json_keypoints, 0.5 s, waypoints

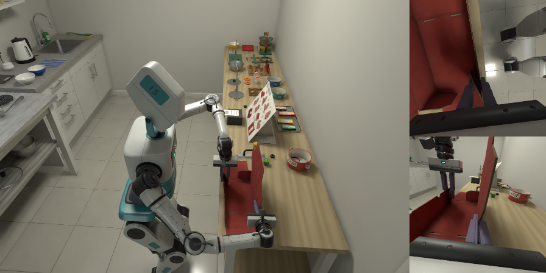R 559 -133 66, 2 95 -31, 100 -3 -2, 3. L 409 57 44, 2 1 -100, -100 4 -2, 20. Base. Camera 302 -1015 1166, -1 80 -61, 100 0 0
{"right": {"points": [556.5, -247.1, 102.6, 547.6, -132.6, 66.1, 570.3, -133.2, 65.5]}, "left": {"points": [406.6, 56.1, 163.9, 388.8, 57.5, 43.5, 429.0, 56.0, 44.3]}, "base": [0.0, 0.0, 0.000]}

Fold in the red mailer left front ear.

{"right": {"points": [556.2, -246.4, 101.2, 549.1, -132.0, 64.2, 569.2, -132.7, 63.8]}, "left": {"points": [409.1, 54.9, 168.3, 374.1, 56.7, 48.4, 443.6, 53.5, 48.2]}, "base": [0.0, -0.1, 0.000]}
